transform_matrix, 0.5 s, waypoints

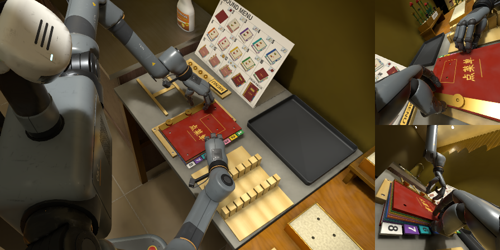R 425 261 41, 7 64 -77, 8 76 64, 12, tips 17 33 123, 25 61 125, 6 61 124, -14 61 121. L 412 447 67, 0 0 -100, -92 40 0, 36, tips 17 -20 123, 26 -73 125, 6 -73 124, -13 -40 66. Base. Camera 261 -395 1042, 8 61 -79, 99 -13 -1
right matrix: -0.994 0.081 0.071 0.425 0.107 0.764 0.636 0.261 -0.003 0.640 -0.768 0.041; gripper: 0.012; thumb: 0.017 0.033 0.123; index: 0.025 0.061 0.125; middle: 0.006 0.061 0.124; ring: -0.014 0.061 0.121
left matrix: -0.402 -0.916 0.001 0.412 -0.916 0.402 0.001 0.447 -0.002 -0.001 -1.000 0.067; gripper: 0.036; thumb: 0.017 -0.020 0.123; index: 0.026 -0.073 0.125; middle: 0.006 -0.073 0.124; ring: -0.013 -0.040 0.066
base: 0.000 0.000 0.000

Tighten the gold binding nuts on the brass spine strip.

right matrix: -0.994 0.081 0.071 0.424 0.108 0.764 0.637 0.261 -0.003 0.640 -0.768 0.041; gripper: 0.010; thumb: 0.018 0.035 0.123; index: 0.025 0.062 0.125; middle: 0.006 0.060 0.124; ring: -0.013 0.061 0.121
left matrix: 0.130 -0.992 -0.008 0.385 -0.992 -0.130 0.003 0.433 -0.004 0.007 -1.000 0.066; middle: 0.006 -0.073 0.125; ring: -0.013 -0.040 0.067
